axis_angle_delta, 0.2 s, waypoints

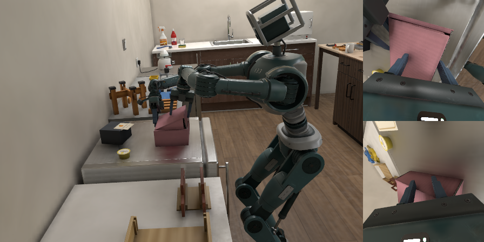R 609 -29 116, -4 67 -74, 1 -74 -67, 41. L 484 -14 163, 21 1 -98, -98 0 -21, 75. Base. Camera 378 1437 671, 6 -93 -35, -100 -4 -7

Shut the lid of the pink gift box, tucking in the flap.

right position: 0.0 0.0 -0.1; rotation: 0.01 0.68 0.73 0.3
left position: -0.9 0.0 -0.9; rotation: -0.05 1.00 0.01 2.6; gripper: 10.0
base: 0.0 0.0 0.0
